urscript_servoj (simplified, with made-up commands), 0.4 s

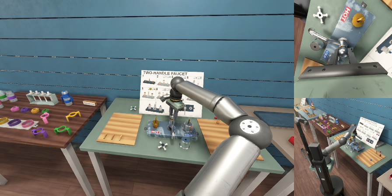R joints -78 -55 -88 91 -54 90 -89, 363 -400 132, 1 0 -100, 98 -19 0, 29. Torso joints 377. Base. Camera 3 94 595, 68 -54 -49, -62 -79 0
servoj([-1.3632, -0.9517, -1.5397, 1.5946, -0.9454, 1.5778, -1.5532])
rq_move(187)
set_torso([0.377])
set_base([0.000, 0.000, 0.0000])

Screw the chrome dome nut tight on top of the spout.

servoj([-1.3812, -0.8094, -1.7000, 1.5855, -0.7944, 1.4732, -0.7719])
rq_move(254)
set_base([0.000, 0.000, -0.0001])
